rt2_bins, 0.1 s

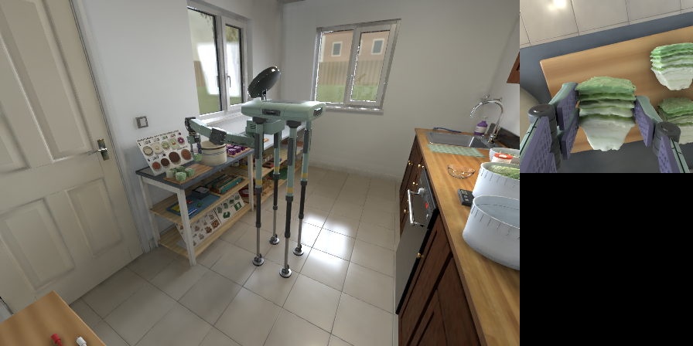R 595 239 927, -9 2 -100, 19 98 0, 52. Base. Camera -628 1330 1467, 47 -78 -41, -86 -52 -1

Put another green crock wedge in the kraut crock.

0 133 118 140 128 127 98 170 128 128 128
